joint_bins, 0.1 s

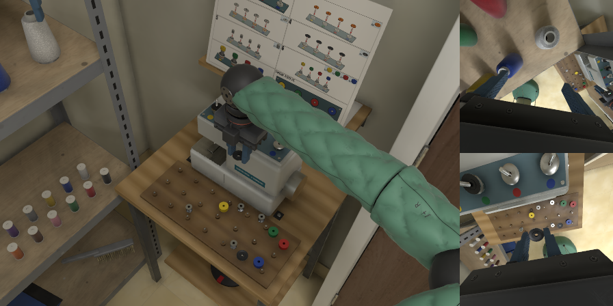R joints 110 62 -112 100 98 -84 77, 780 -451 962, 0 0 -100, -66 -75 -1, 29. L joints 120 14 -104 64 -62 97 -132, 901 -9 1260, 0 0 -100, 0 -100 0, 110. Torso joints 585. Camera 178 -373 1715, 63 -6 -78, -7 -100 2

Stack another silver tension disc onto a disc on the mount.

130 124 127 117 131 126 121 62 128 128 128 128 128 128 128 255 129
